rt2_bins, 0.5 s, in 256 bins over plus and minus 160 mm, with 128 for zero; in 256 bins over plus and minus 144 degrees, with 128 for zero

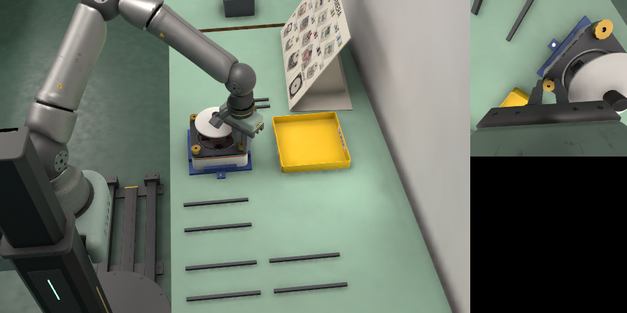R 171 -466 881, 0 0 -100, 69 72 0, 22. Base. Camera -815 -398 1912, 67 -3 -74, -8 -100 -3

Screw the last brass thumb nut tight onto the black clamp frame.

0 128 128 128 128 128 128 169 128 128 128
